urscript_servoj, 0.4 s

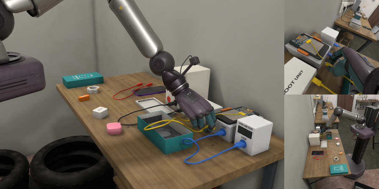R joints 11 68 -37 96 46 -2 48, 461 -419 31, 34 -10 -93, -29 -96 -1, 7, tips 15 35 124, 24 57 125, 7 56 125, -10 43 56, -22 42 51. Torso joints 791. Base. Camera -229 -730 408, 73 59 -35, 63 -78 0
servoj([0.1991, 1.1794, -0.6510, 1.6682, 0.7960, -0.0287, 0.8386])
rq_move(237)
set_thumb([0.015, 0.035, 0.124])
set_index([0.024, 0.057, 0.125])
set_middle([0.007, 0.056, 0.125])
set_ring([-0.010, 0.043, 0.056])
set_little([-0.022, 0.042, 0.051])
set_torso([0.791])
set_base([0.000, 0.000, 0.0000])

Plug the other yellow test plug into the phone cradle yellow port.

servoj([0.1090, 1.2522, -0.7898, 1.6204, 0.8179, 0.1408, 0.8852])
rq_move(255)
set_thumb([0.017, 0.056, 0.115])
set_index([0.022, 0.046, 0.121])
set_middle([0.006, 0.046, 0.120])
set_ring([-0.010, 0.043, 0.055])
set_little([-0.021, 0.042, 0.051])
set_base([0.000, 0.000, 0.0002])
